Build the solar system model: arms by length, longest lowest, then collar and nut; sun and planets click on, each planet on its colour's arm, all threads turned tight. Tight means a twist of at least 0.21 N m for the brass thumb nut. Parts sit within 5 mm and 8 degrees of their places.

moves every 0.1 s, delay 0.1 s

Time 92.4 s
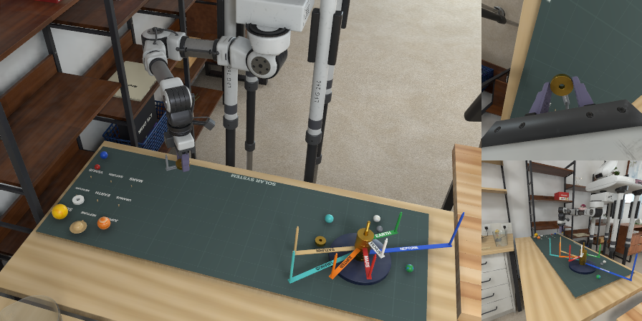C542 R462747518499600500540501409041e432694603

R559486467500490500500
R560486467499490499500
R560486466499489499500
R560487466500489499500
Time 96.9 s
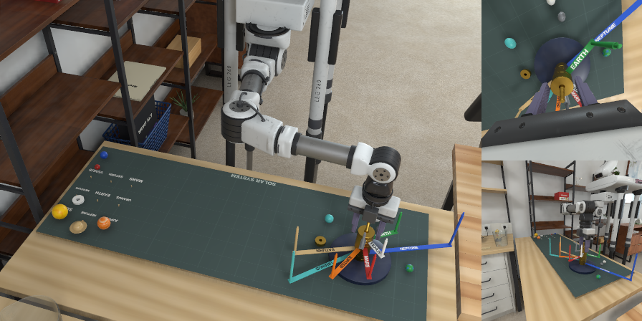C542 R581745454499600500592501461054e500686494

hold
R500497500
R500493499
R500485500e501496500
R499477501500500500493
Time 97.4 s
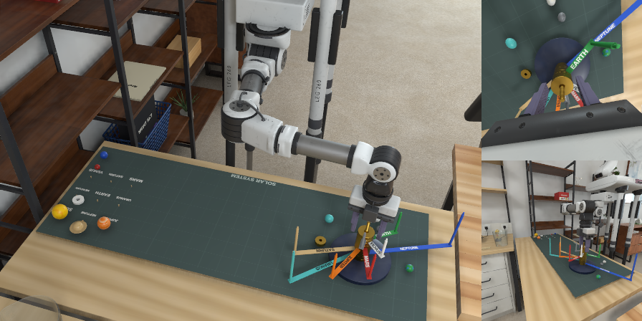C542 R581743454499600500592501461054e500685494

R493467502500501500500
R484461504500504500500
R468463508500508500500
R453469512500512500500
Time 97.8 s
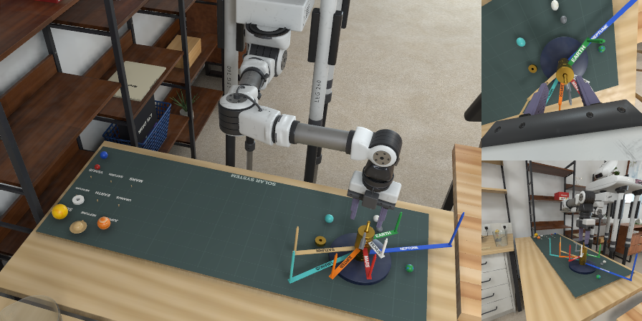C542 R577729455499600500590500457050e494678496

R442478515500514500500
R438487516501515500500
R436495516501516500500
R435499517501517500500
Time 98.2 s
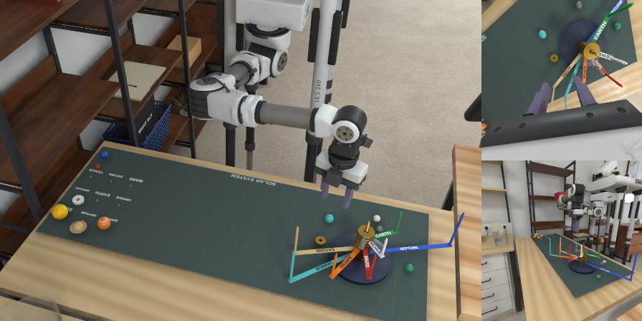C542 R556721460500600499582500442047e477675504

R435502517500517500500
R436504517500516500500e454507540
R436506517501516501500e458509542
R436508517501516501500
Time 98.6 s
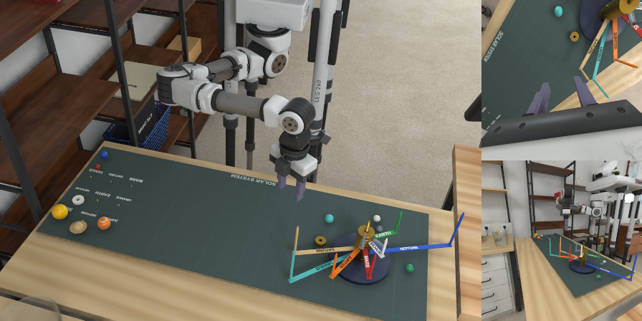C542 R529721466500600499565499424047e456676520

R436510516501516500500
R437510516500515500500
R437511517500515500500
R437512517500516501500
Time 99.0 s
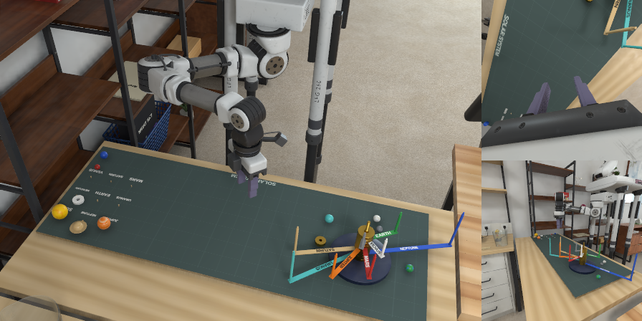C542 R502725473500600500547500412047e441680539

R437513516501516501500
R437514516501516500500
R437515516500516500500
R437515517500516500500
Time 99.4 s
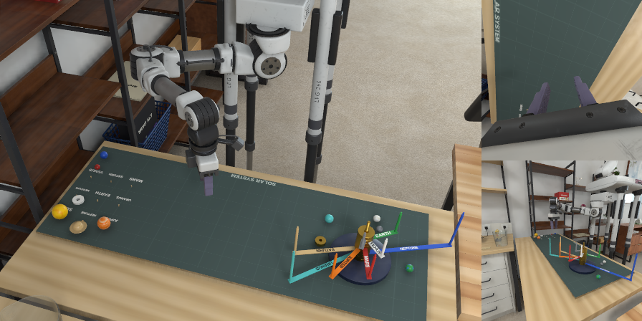C542 R476730480500600500525500403047e433684559

R438515517500515500500
R438516516500515501500
R438517516500515501500
R438518516500516501500
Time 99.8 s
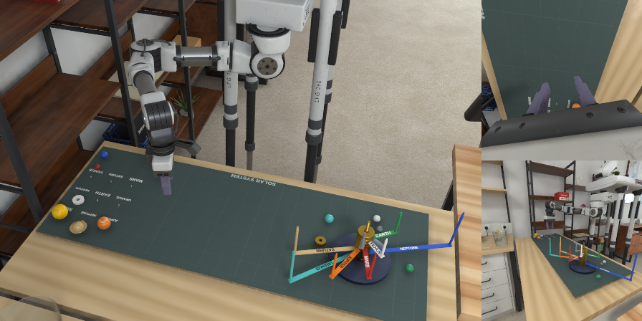C542 R450737486500600500503500400047e430688575

R438518516500516500500e499512519
R438518516500515500500e500511515
R439520516500515500500
R439520516500515501500
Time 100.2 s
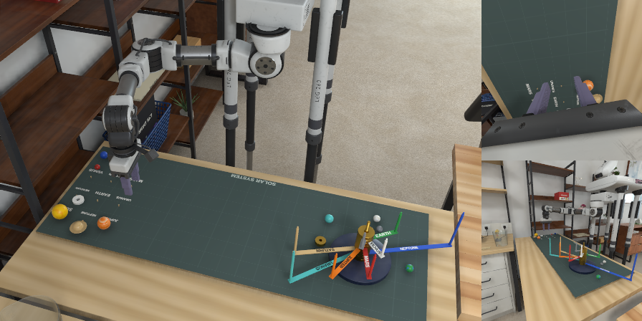C542 R424744493501600500480500402047e429692583

R439520516500515501500
R440521515500515501500
R446521513500514501500
R453520511500512501500
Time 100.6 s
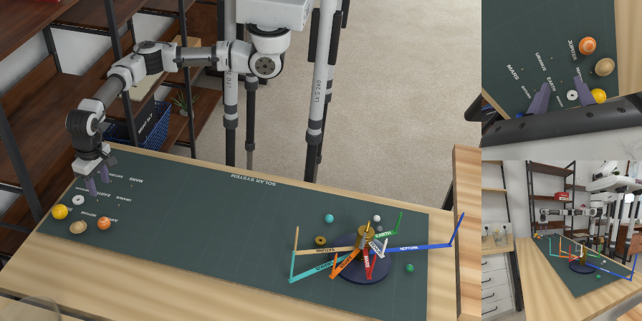C542 R398753499500600500459501409047e429695584

R465516509500509501500
R476513505500506501500
R486509502
R493506501500501500500
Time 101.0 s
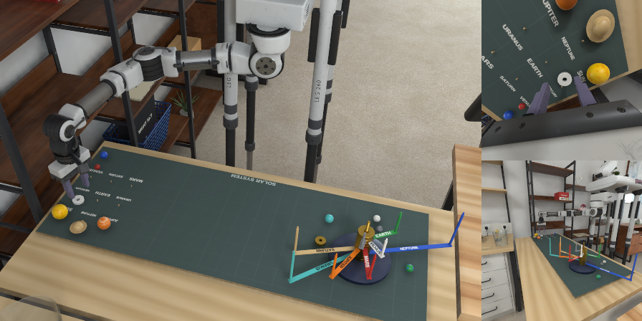C542 R381761503500600501446501416047e430698580

hold
hold
R500500499
hold
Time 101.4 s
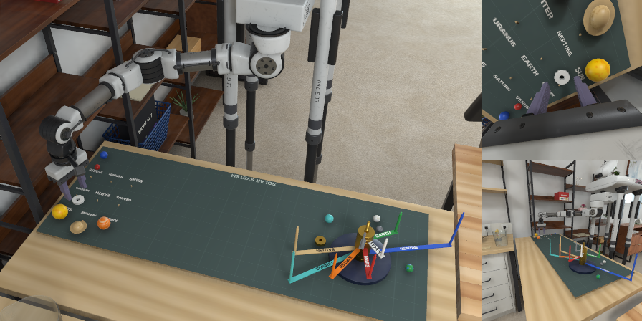C542 R380762503500600501446501416047e430699579

hold
R500504500
R500509500500501500500
R500513500
R500513500
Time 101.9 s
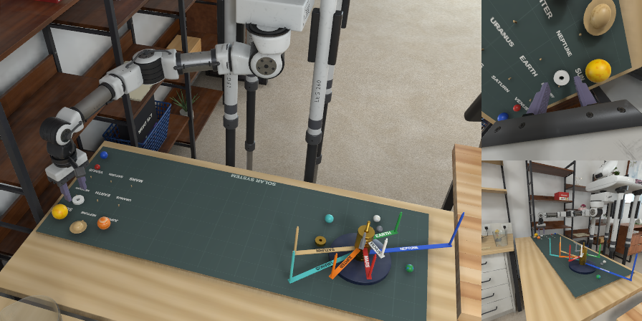C542 R380764503500600501445501416047e430700579

R500513500
R500511499
R500508500
R500504500
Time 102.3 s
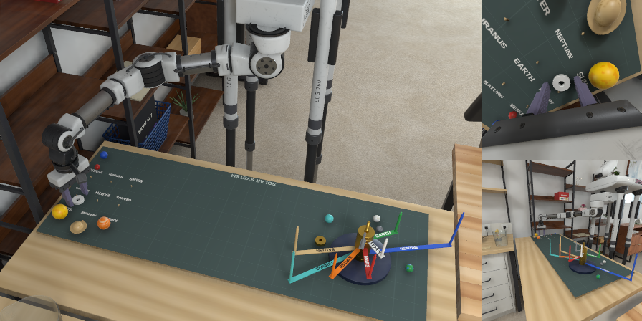C542 R380769503500600501445501416047e430702579

R500502501
hold
R500500500500500501460
R500500500500500501460
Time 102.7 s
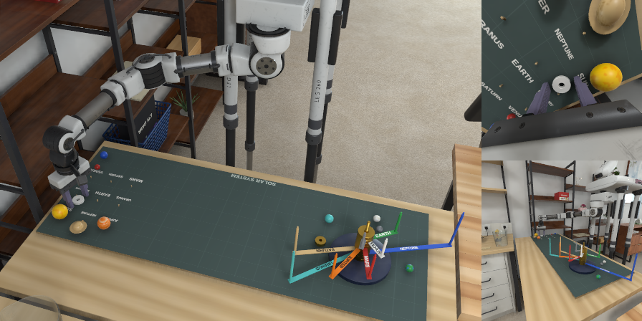C542 R380770503500600501445501416047e430703579

R500500500500500500460
hold
R500500499500500500460
hold
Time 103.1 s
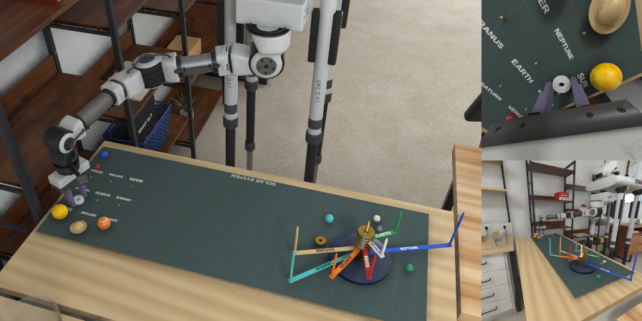C542 R380770503500600501445501416033e430703579

hold
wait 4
R500497500
R501493500
R502486500500499500500e500498503
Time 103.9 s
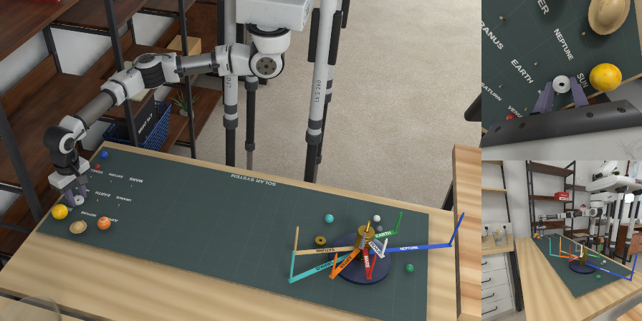C542 R380770503499600501445500416032e430702579

R506479499500498500500e499493504
R517473495500494500500e499488508
R530470492500490500500e499487511
R544471488500485499500
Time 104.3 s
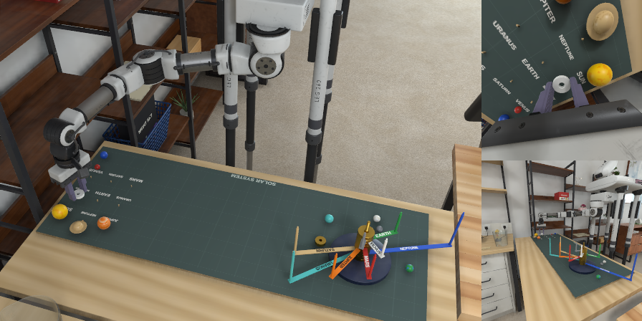C542 R383762502499600501449500414032e430699581

R553474486500482499500
R558478485500481500500
R559481485500481500500
R560483484500480499500
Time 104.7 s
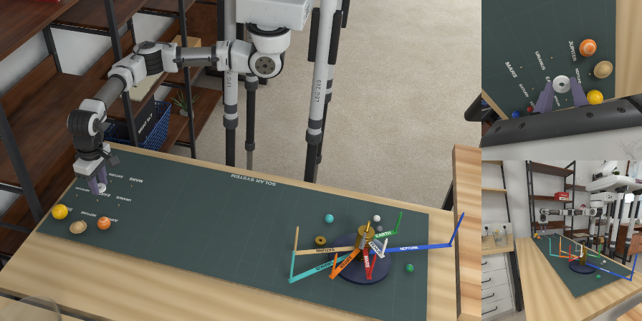C542 R404751497499600500470500404032e429695585

R560486483500479499500
R561488483501479499500
R561488484501480499500
R561489484500480499500e500499479
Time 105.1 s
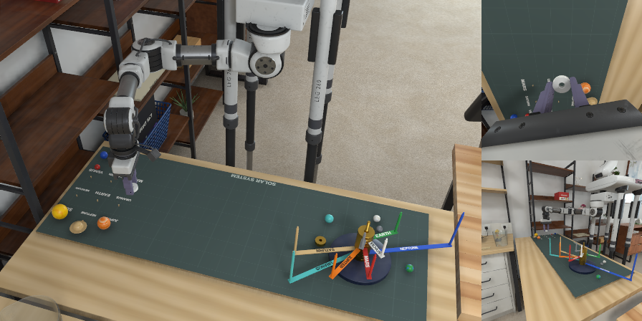C542 R429744491499600500500500400032e429691582

R560490484500480500500
R560491484500479500500
R561491483500479500500
R561491483500480499500
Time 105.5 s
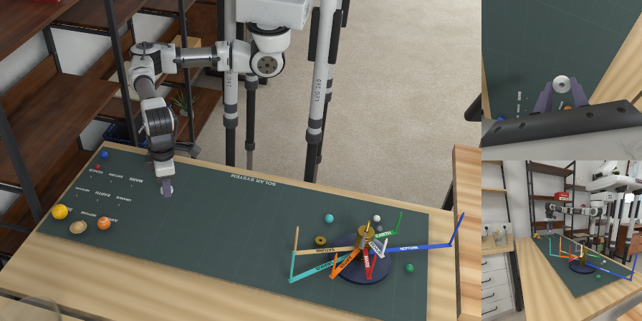C542 R455740485499600500529501404032e430689572

R560492484500480499500
R560493484500480499500
R561493484500480500500
R561493484500480500500
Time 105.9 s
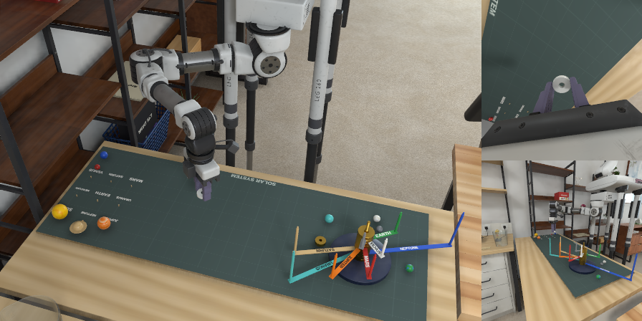C542 R483736478499600500558500419032e435686551

R561493484500479500500e521499453
R561494484500479499500
R561494484500480499500
R560494484499480500500
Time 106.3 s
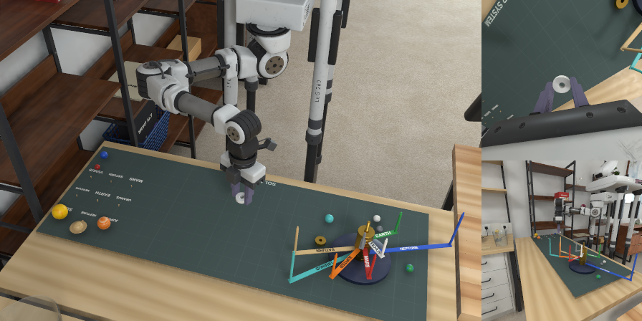C542 R506734472499600500578501437032e442685536

R560495484499479500500
R560495483500479500500
R561495484500480500500
R561495484500480500500
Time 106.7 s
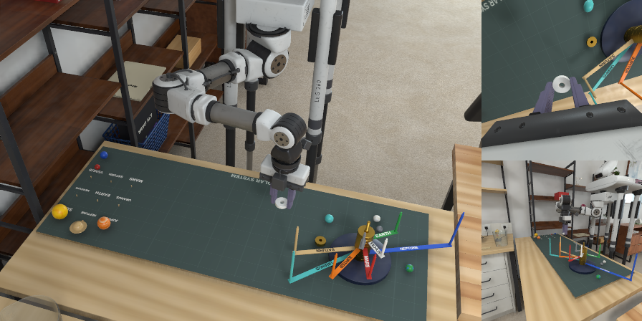C542 R531731465499600500593501463032e457683517

R561496484500480499500
R561496484500480499500
R560496484499480500500
R555496486499481500500
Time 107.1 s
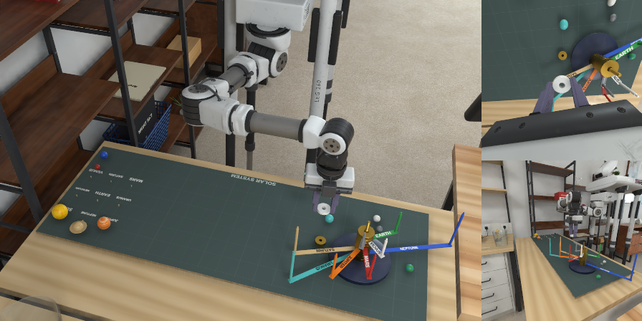C542 R560729458499600500600501495032e483681500

R547497488499484500500
R536498490499488499500
R525499492500491499500
R515499495500495500500
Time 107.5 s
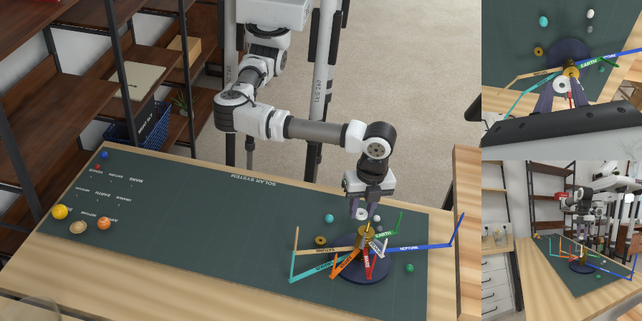C542 R577728454499600499599501515032e496680495

R509500498500497500500
hold
hold
hold
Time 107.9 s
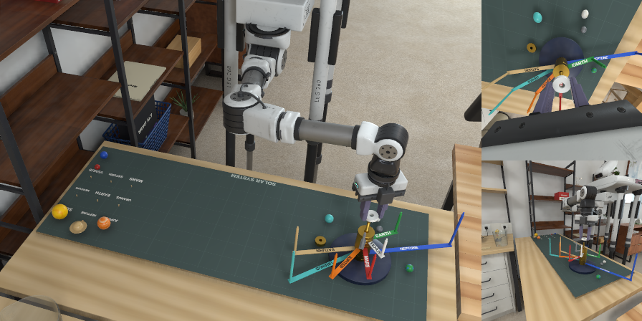C542 R582728453499600499598501520032e501680494

R499505500
R499511501
R499512501
R500510500
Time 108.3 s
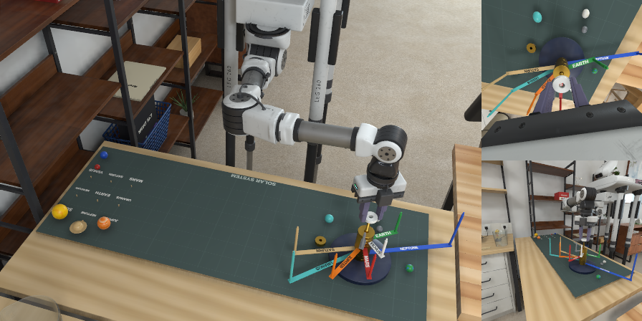C542 R581730453499600499598501520032e501681494

R500510500
R500512500
R500514500
R500513500
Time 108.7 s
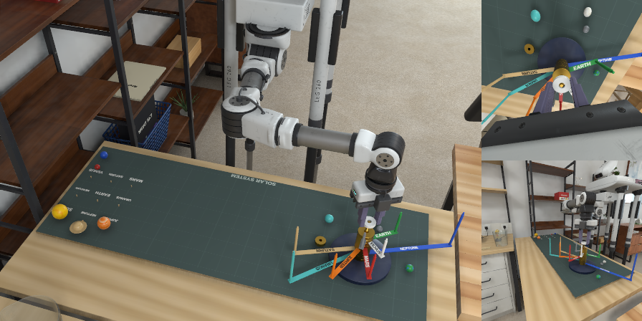C542 R581736453499600499598501520032e500684494

R500511500
R500508500
R500507500
R500506500
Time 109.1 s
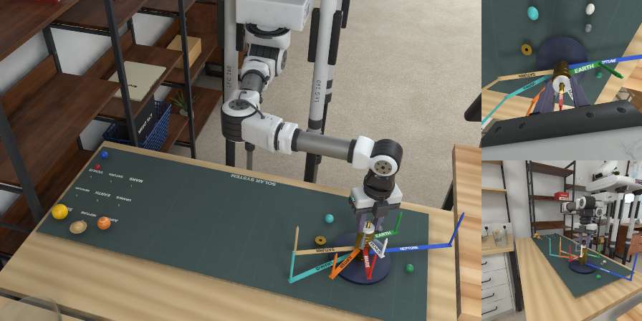C542 R581740453500600499598501520032e500686494

R500505500
R500503500500500500514
R500501500
hold
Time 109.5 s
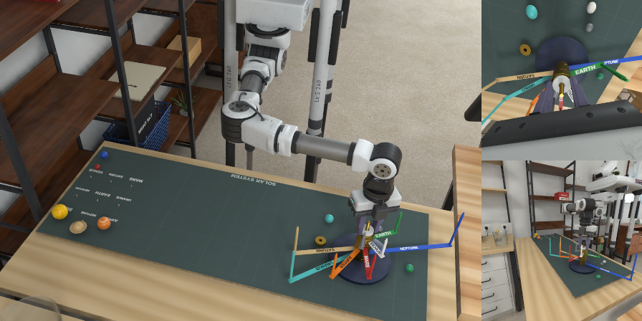C542 R581742453499600499598501520032e500687494

hold
hold
R500500500
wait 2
R500498500e502503499
